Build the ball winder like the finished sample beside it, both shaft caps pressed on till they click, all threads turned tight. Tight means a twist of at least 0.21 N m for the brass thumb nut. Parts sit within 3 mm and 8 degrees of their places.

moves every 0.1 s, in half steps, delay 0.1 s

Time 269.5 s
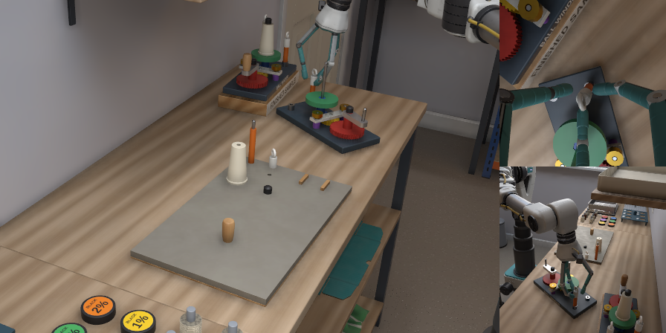C528 R551665681481598508596520479029t500479699i518511699m481511699e618593601

R503398494t500507498i491495497m509495498
R501394490t500500501i500500501m500501500
R499406480500502500500t500503500i496498500m503498500
R487434454498502502500t500497501i504502502m496502502
R473458423497502504500
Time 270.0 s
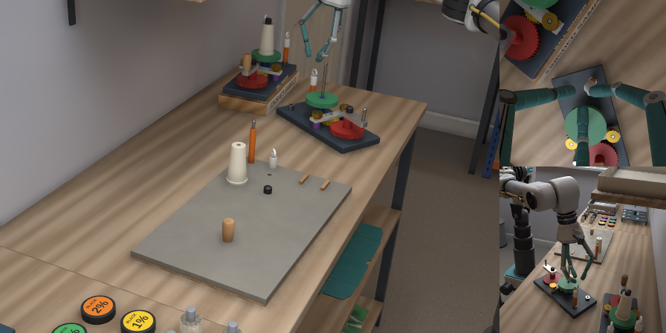C528 R550647680481598508596520478021t500483699i514508699m485509698e617585601

R463480395495502505500
R456492378495504507500
R453500370495504507500e560506503
R452506365495504507500
R452508363495504507500
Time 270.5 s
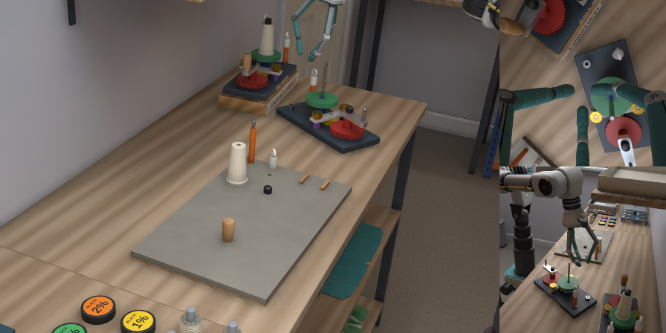C528 R543643662478597507594523476025t500481699i516509700m483509700e629585602

R452512365493504507500
R452514365493502509500
R453514368493502509500
R451514367493502509500
R451514367495504507500
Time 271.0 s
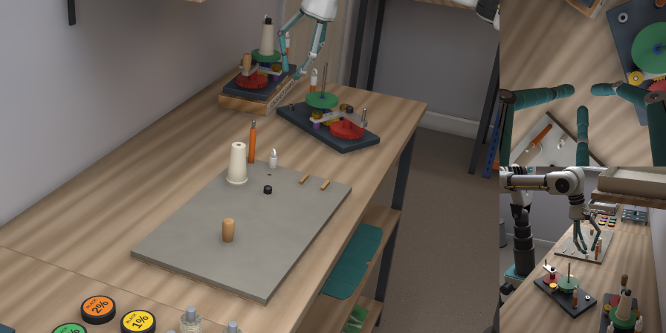C528 R533645638474596505593526473025t500481699i516509700m483509700e636586602

R451514367495504507500
R451514367495504507500e484500502
R453512371493502507500e478498501
R456512378495502507500e474500500
R463508397495502507500e476502500
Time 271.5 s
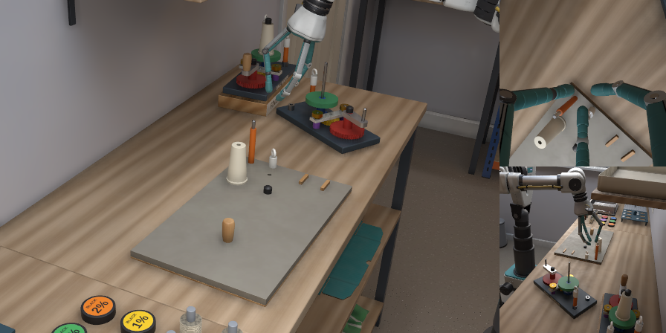C528 R522649610469595502590531469025t500481699i516509700m483509700e633586602

R473508421e486500500
R485504451e488502500
Re498500500
R498500490
hold
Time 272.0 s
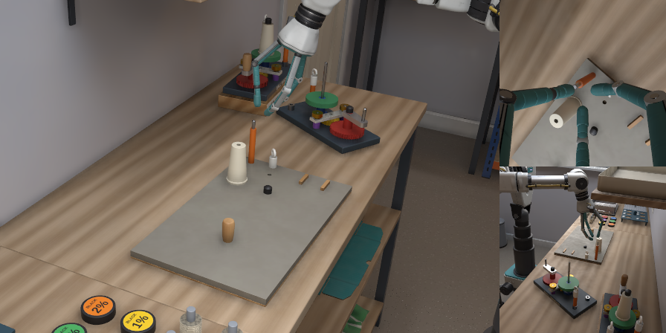C528 R516651595466594501589533468025t500481699i516509700m483509700e630586602

hold
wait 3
R500496498
R500498500
hold
hold
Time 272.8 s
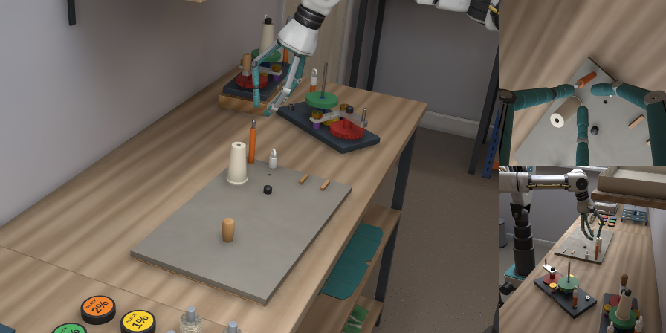C528 R516651595466594500589533468025t500481699i516509700m483509700e630586602

hold
R492504497
R483512495
R470530496
R466546495
R474566496
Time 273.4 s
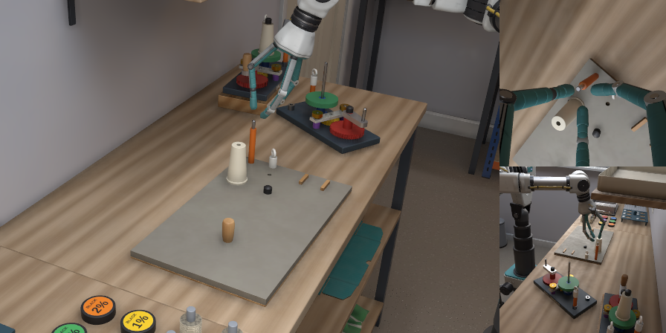C528 R514653595466594500589533468025t500481699i516509700m483509700e627586602

R486578496
R496582497
R500578498t500502500i497499500m503499500
R501564496t500504500i495498500m505498500
R501546496t500504500i495497500m505497500
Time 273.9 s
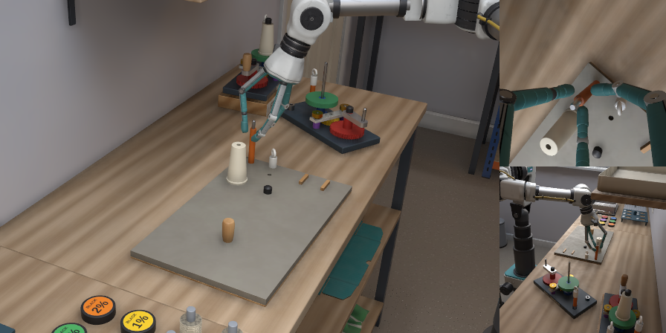C528 R510668595466594500589532468024t500482699i516509700m484509700e623591602

R501526496t500504500i496497500m504497500
R503512496t500504500i497498500m504497500
Rt500504500
Rt500503499i494496498m506497498
Rt500508497i488493495m511494495
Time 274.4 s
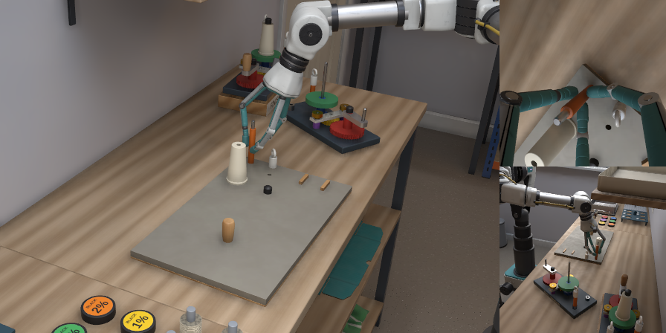C528 R510674595466594500589533468012t500487700i511506700m489506700e623593602

R500498498t500511495i483491493m516491493
Ri484492493m515492493
R500494498
R500478498
R500456498
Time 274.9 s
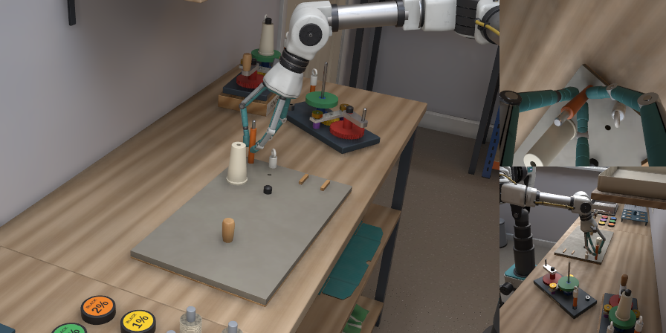C528 R510675595466594500589532468009t500488698i509505699m491505699e623593602

R502434500500502500500
R505422509500504500500
R515428537500508500500e520478501
R526440569500512500500e534480501
R538456597500516500500
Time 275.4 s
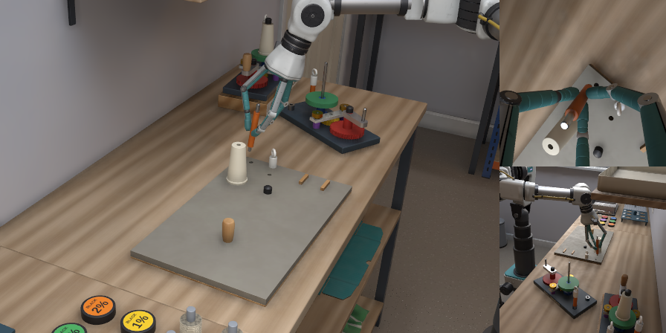C528 R511664597466594501588533466009t500488698i509506699m491505699e625590602

R543466616500518500500
R546472624500520500500
R547476629500520500500
R547480629502522500500
R549482629502522500500
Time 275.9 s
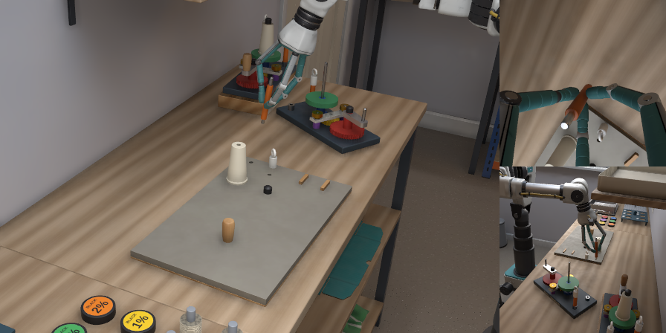C528 R519657620466594504583532455009t500488698i509506699m491505699e632589602

R547484629502522500500
R547484629500520500500
R547488629500520500500
R547490629502520500500
R546494626502520500500e474498500
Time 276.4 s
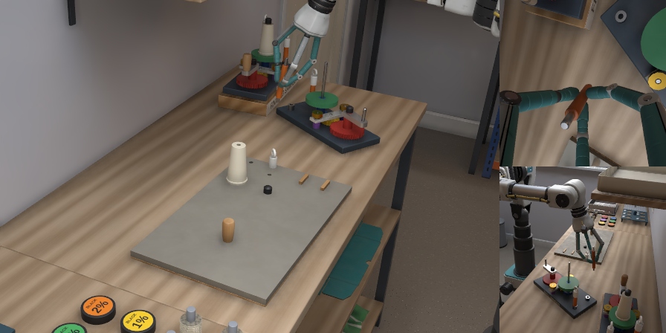C528 R528654646467594509576532444009t500488698i509506699m491505699e634590602

R545502618502520500500
R536520594502516500500
R525536564502512500500
R515548533
R506550513
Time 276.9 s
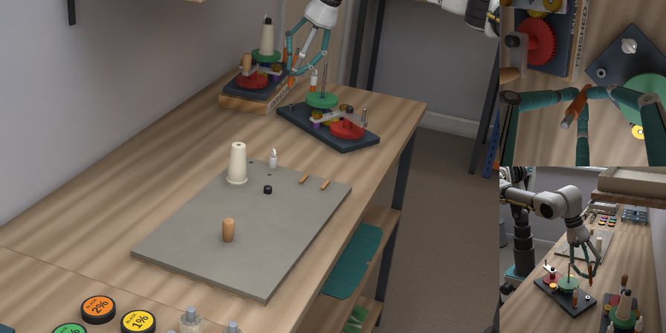C528 R536657669468594513569532435009t500488698i509506699m491505699e629590602

R502536500502502500500
hold
Rt500509497i485491493m515493494
hold
hold
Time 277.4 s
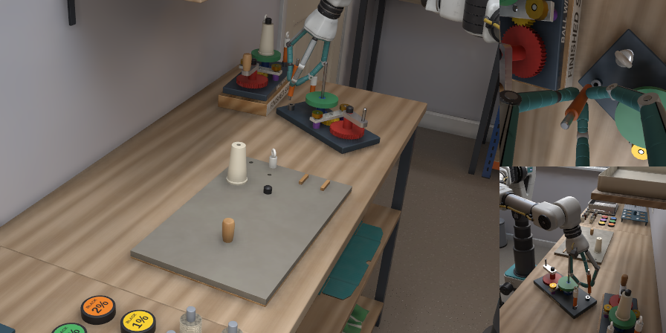C528 R537664671468594514568533434009t500488698i509505699m491505699e629593602

hold
hold
R505500495498500498500
R505504495499500496500
R507508495497500493500
R507508495
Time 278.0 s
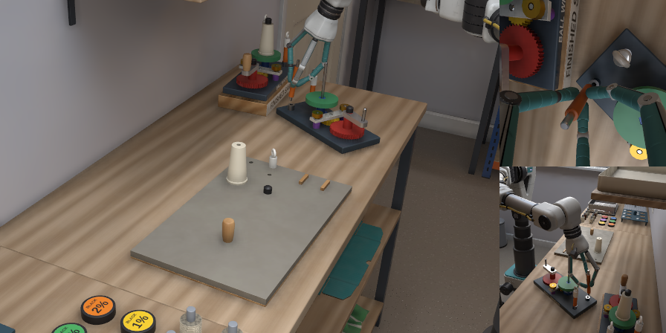C528 R537665671469594513568531434009t500488698i509505699m491506699e628593602

R505508495499500496500
R503508496
R501510496
R498510498
R498510498
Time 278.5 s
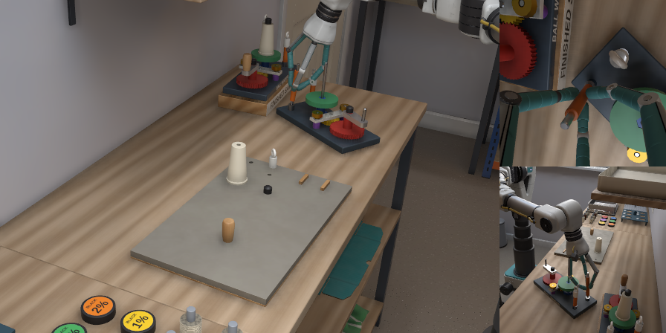C528 R538668671472595512569529434009t500488698i509505699m491506699e626593602

R498508498
R498508498
R498508498
hold
hold
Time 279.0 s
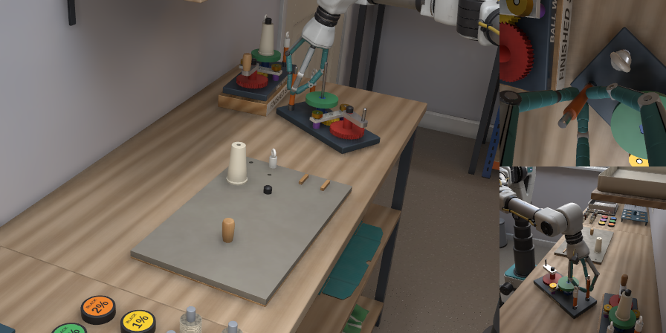C528 R537670671472595512569529433009t500488698i509505699m491506699e625594602

hold
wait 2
Rt500507498i488493495m511494495
R501496496t500502500i496498499m504498499
R501494496t500499500i501500500m499500500
R501490496i501501500m499501500
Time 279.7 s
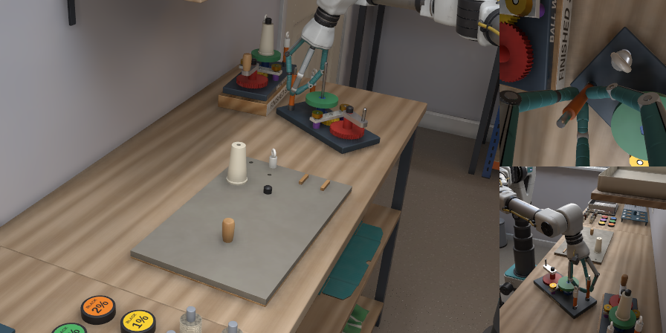C528 R537670671472595512569529433010t500488698i509505699m491505699e625595602

R503474496t500499500i501501500m499501500
R503450496t500498500i502501500m498501500
R503418496
R501394494i502501500m498502500
R500394488i502501500m498501500
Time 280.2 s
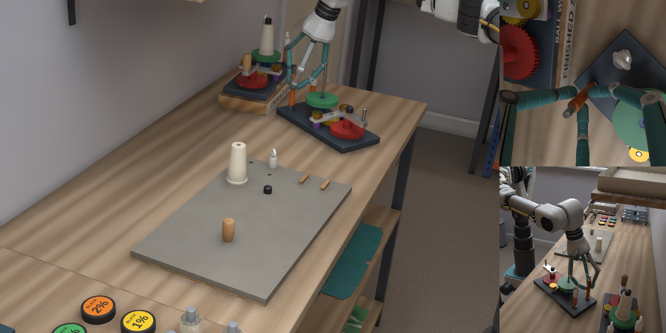C528 R537664671472595512569529434016t500485699i513507699m488507699e626592602

R499408478t500497500i503502500m497502500
R494442446502502500500t500494501i505503500m495503500
R489472411504504501500m496502500
R486498381504504503500
R482514364506504503500e559500501
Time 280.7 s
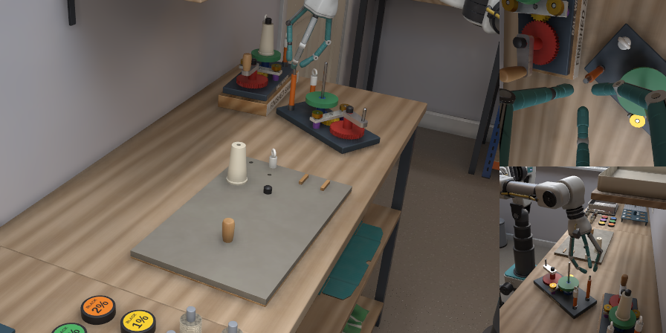C528 R536649665471595514568530433028t500479700i518510699m482510699e630587602

R481524358506504503500
R480528353506506503500
R482530354504506503500
R482532354504506503500
R481534356504504503500
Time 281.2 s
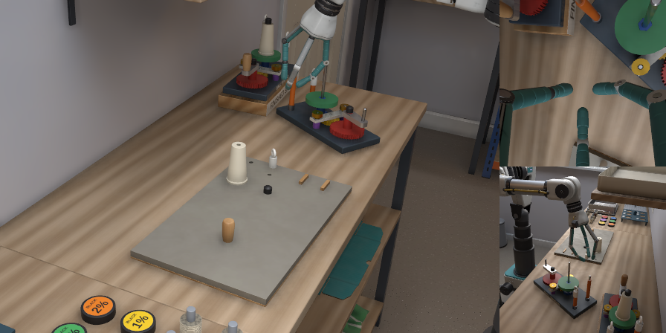C528 R532654638470594519565534432029t500479700i519511699m482510699e640587602

R479534355504504501500
R479534355504504501500
R479534357504506501500e467496503
R481534360506506503500e459494502
R482532368
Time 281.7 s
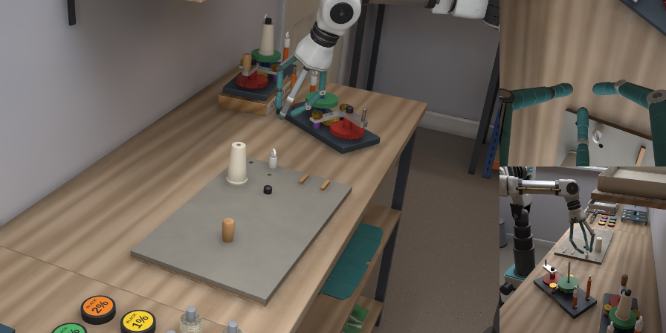C528 R528660613470593523562537431029t500479700i519511699m482510699e638588602

R486526389504504503500
R489518413
R494510446502502500500
R498504471
hold
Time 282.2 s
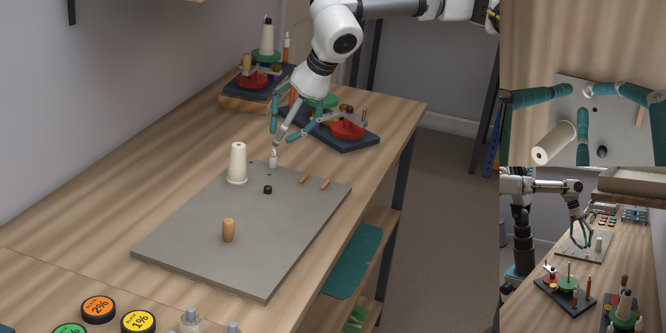C528 R525666591469591527560540431029t500479700i519511699m482510699e629587602

hold
hold
R496504501
R491514507
R489530508500502500500
R489542508
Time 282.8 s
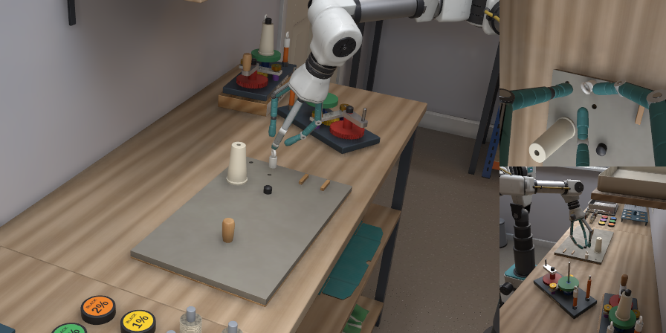C528 R524667589470591527559540431029t500479700i519511699m482510699e627588602

R493552505
R496554501t500503500i498499500m502499500
R500548500t500505500i496498500m504498500
R501536496t500505500i496498500m504498500e494510499
R501520496t500505500i496498500m504498500e498502500
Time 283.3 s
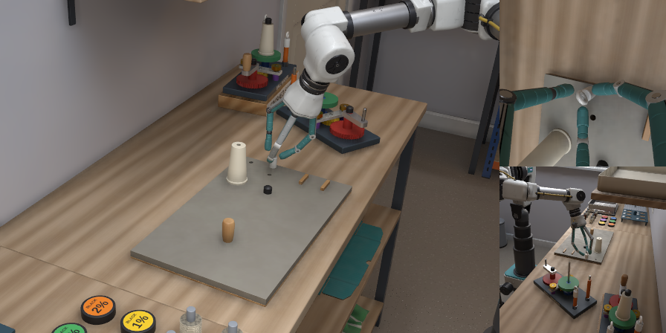C528 R522677591470591527559540430025t500482700i517510699m484510699e625591602

Rt500505500i496498500m504498500
Ri496498500m504498500
Rt500504498i495497498m505497498
Rt500509496i489494495m511494495
Rt500512495i485491493m515491493
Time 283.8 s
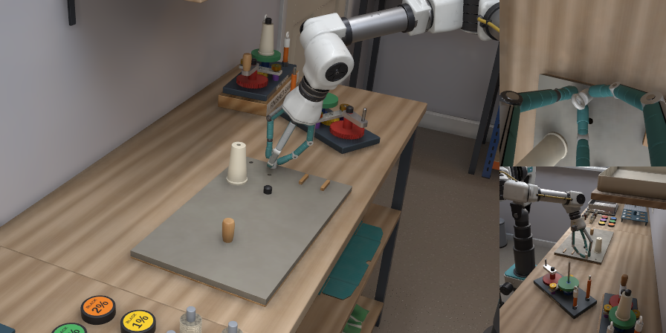C528 R522680591470591527559540430016t500487700i513508700m488507700e624591602

R503490505m514492494
R506476517500498500500t500505498i490495496m509495497
R510458544500494500500
R515446573500490500500t500505499
R519438600500488500500m509496497
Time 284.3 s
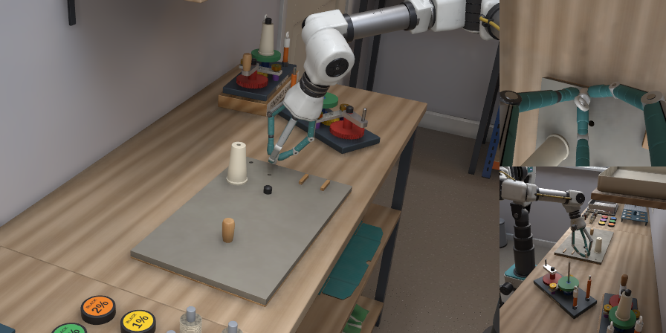C528 R523679592470591527559540430013t500489698i512507699m489506698e626590602

R523436617500486502500
R526438625502486502500
R527440629502486500500
R527440629502486500500
R525442631502484500500i489496496
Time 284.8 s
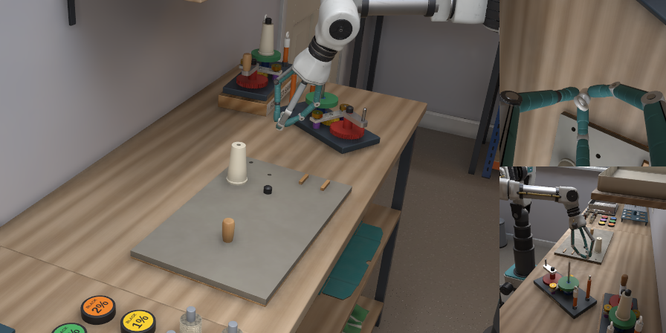C528 R527666616467591524566540436013t500488699i513507699m489507699e639590602

R525444631502484500500e518494499
R527446631502484500500e506494499
R527444631502486502500e496492501
R527444631502486502500
R525446629502486500500
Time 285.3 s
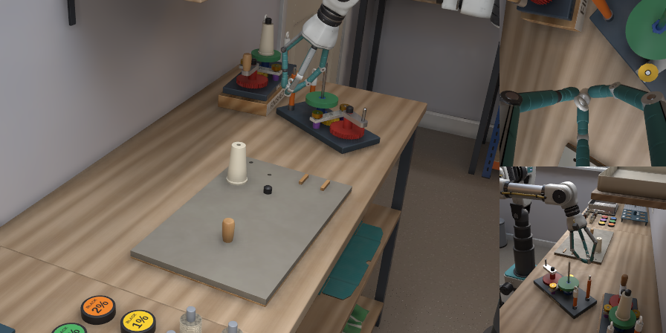C528 R532656642465591520572540444013t500489699i512507699m489507699e643589601

R526446625502486500500
R522454610502486500500
R519460588502490500500
R513472559502492500500
R508482529
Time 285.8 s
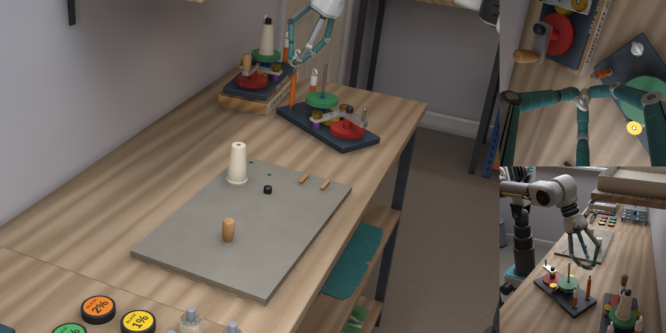C528 R536647665463591517577540450013t500489699i512507699m489507699e636587602

hold
R502494500
Ri488496496m510496496
hold
hold
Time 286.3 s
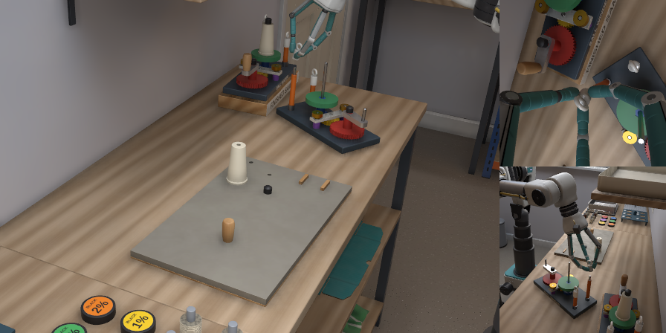C528 R537645671462591516578541452013t500489699i512507699m489507699e634587602

R501502496500498500500
R501506496500496500500
R503510496500494500500
R503510496500494500500
R503510496500492500500
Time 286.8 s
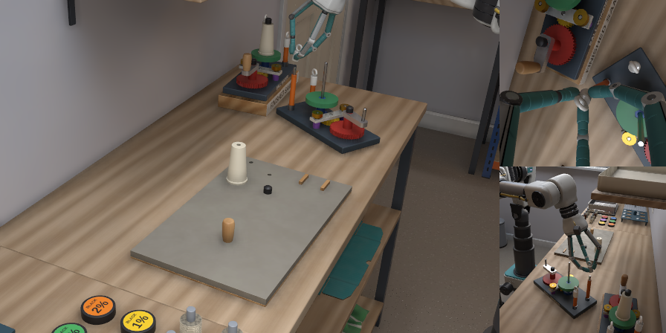C528 R537646671462591516579541454013t500489699i512507699m489507698e634588602

R503510496500492500500
R501512496500492500500
R500510498500494500500
R500510498500496500500t500504499m511497497
R501510496
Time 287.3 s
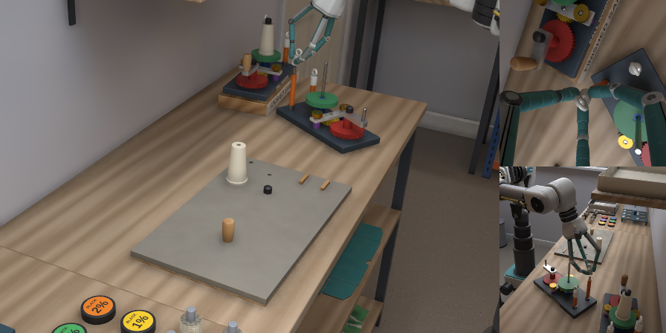C528 R537648671462591514581540457013t500489699i512507699m489507698e633589602

R501512496
R501512496
R501510496
R501510496
R501510494
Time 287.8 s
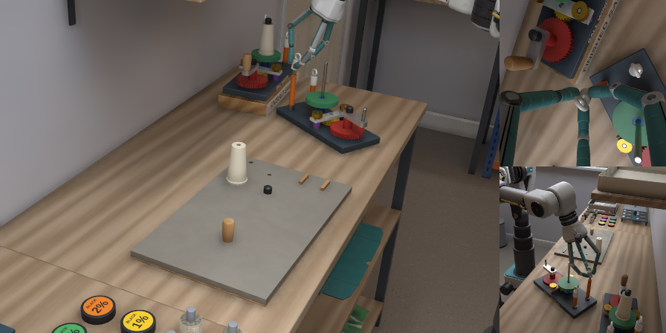C528 R537651671461591513581540458013t500489699i512507699m489508699e633590602

R501510494
R501512496
R501512496
hold
hold
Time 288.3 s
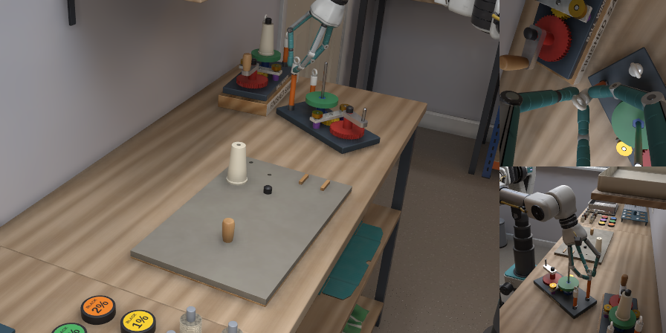C528 R537654671462591513581540458013t500488699i512507699m489508699e633591602

R501498496
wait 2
Rt500506498m510495496
hold
Ri487496496m511495496
hold
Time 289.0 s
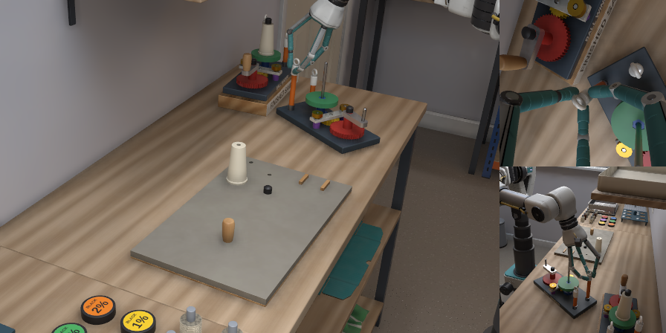C528 R537655671462591513582540458013t500488699i512507699m489507698e633591602

R501496496500510500500
R499496494500522500500
R499496494500532500500
R499496492502538500500
R499496494502538500500
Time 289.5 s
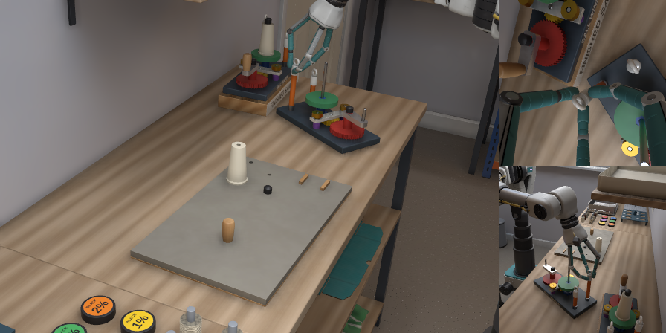C528 R537655671464591517576540449013t500488699i512507699m489507698e634590602

R499496494502536502500
R499496496500526502500
hold
R501496496500506500500
hold
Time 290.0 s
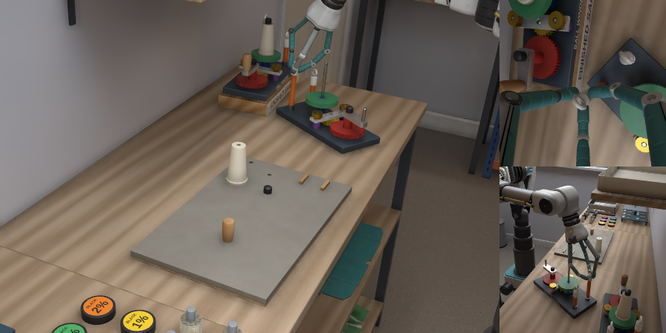C528 R537655671467591524565541436013t500488699i512508699m489507698e635589602

hold
hold
Rt500504499i491496497m508497498
Rt500501499i497499499m502499499
Rt500499500i501500500m499500500
Rt500499500i501501500m499501500
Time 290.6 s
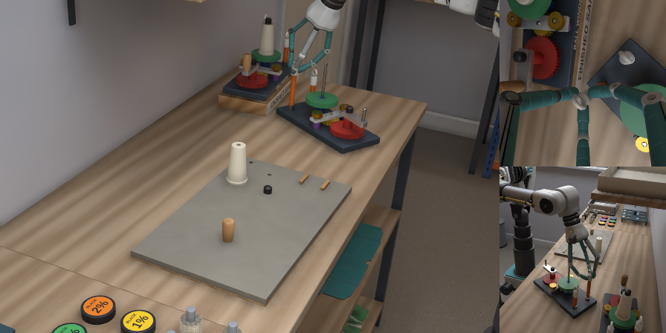C528 R537655671467591525565541435014t500488699i512507699m488507699e635589602

Rt500498500i501501500m499501500
Rt500497500i502502500m498501500
Rt500494500i504503500m495503500
Rt500494500i504502500m496502500
hold
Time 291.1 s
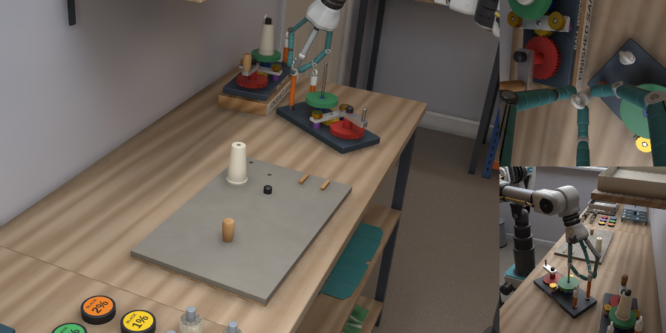C528 R537655671467591525565541435022t500483699i516510699m485509699e635589602

Rm499500500
Rm499500501
Ri500500501
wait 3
Rt500502501i497498500m503498500
Rt500508501i495497500m505497500
Rt500505500i495497500m505497500
Rt500506500i495497500m505497500
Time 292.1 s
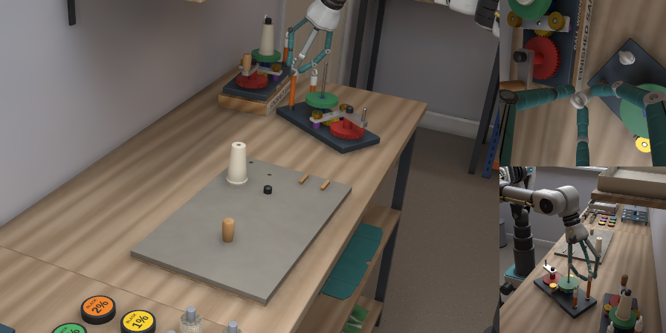C528 R537655671467591525565541435023t500482700i516509700m484509700e635589602

Rt500504499i496497499m504498499
Rt500509497i490494496m509495496
Rt500512495i485491493m515492493
Ri484491493m515491494
hold
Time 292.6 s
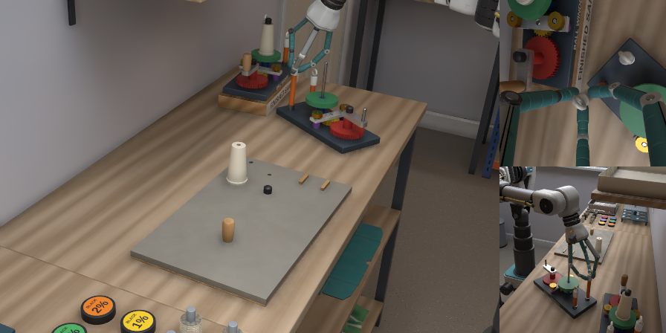C528 R537655671467591525565541435013t500489699i512507699m489507699e635589602

hold
hold
Rm514493495
R501496494
hold
hold
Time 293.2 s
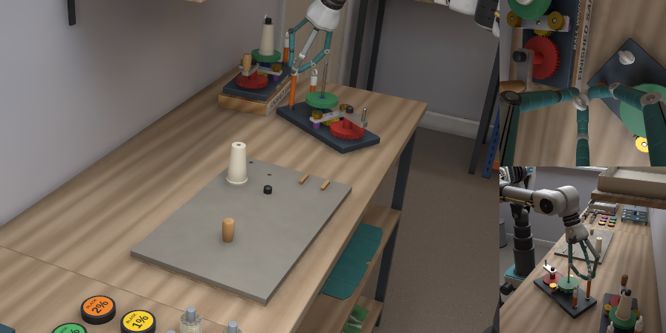C528 R537655671467591525565540435013t500489699i512507699m489507699e635589602

hold
Rt500507498i489494496m510495496
R501494496t500502499i497498499m503498499
Rt500499500i501500500m499500500
Rt500499500i501501500m499501500
Rt500498500i501501500m498501500
Rt500498500i502501500m498501500
Rt500494500i504502500m495502500
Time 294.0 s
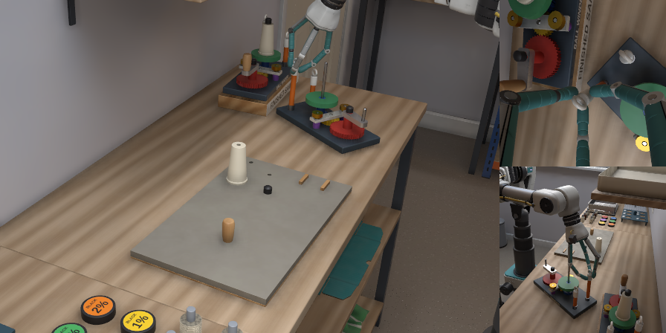C528 R536655671467591525565541435017t500487699i514509700m487508699e635589602

Rt500494500i504502500m496502500
Rm497502500
Rt500498500
Rt500499501
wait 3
R503476496e492490501
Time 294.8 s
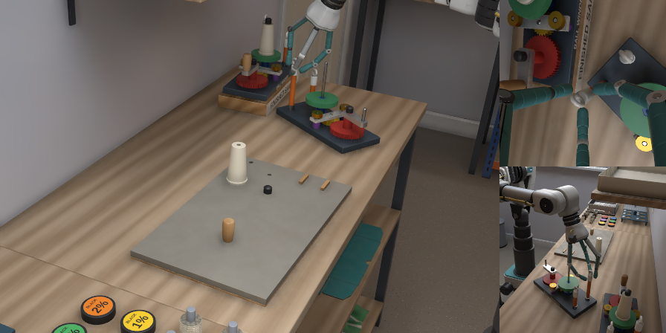C528 R537655671467591525565541435029t500479700i518511700m482511699e635589602

R503456496
R501432494
R498424488t500497500i502501500m498501500
R490436462498500500500t500492500i507504500m493504500
R480458432t500491500i508504500m492505500
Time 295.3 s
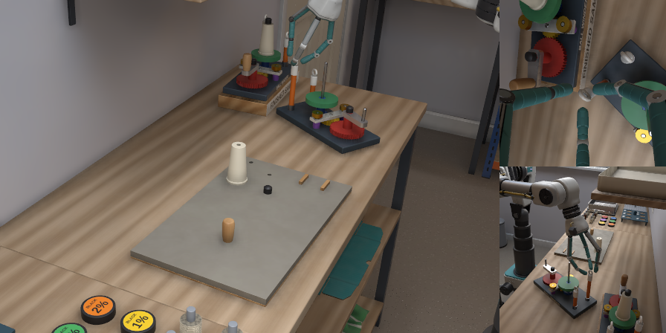C528 R537647671467591525564541435030t500478700i519511700m481511699e635586602

R471480399496500499500
R466496378
R461506367496500499500
R462512363494500499500
R460514361
